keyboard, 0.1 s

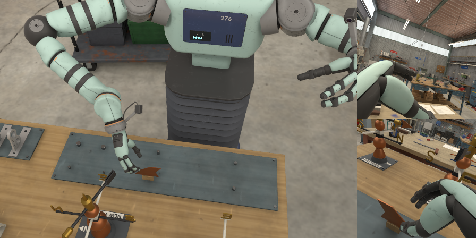R -129 896 529, 47 88 -7, -15 0 -99, 36, tips 12 15 104, 20 64 105, 6 64 106. L 237 432 407, -93 29 -21, -7 42 90, 81, tips 13 10 103, 18 -89 104, 3 -89 105. Base. Camera 997, 0 79 61, 100 0 0

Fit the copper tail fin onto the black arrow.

R> d2 f5 s1 x2 thumb 0 3 0 index 0 -3 0 middle 0 -3 0
